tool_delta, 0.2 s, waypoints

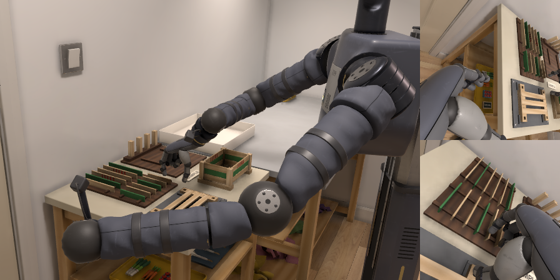R -84 541 1178, -6 100 -1, -88 -4 47, 35, tips 15 13 125, 15 83 125, 7 43 74, -10 40 66, -21 39 59. L -163 497 812, 59 26 77, 77 -49 -42, 96, tips 15 12 123, 21 -106 124, 4 -106 125, -13 -107 122, -28 -104 102. Camera 609, 1 34 94, 100 -4 0

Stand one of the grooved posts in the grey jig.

R474551491501499500486t500510500i500488500m500500500r500500499l500500500 L500500500
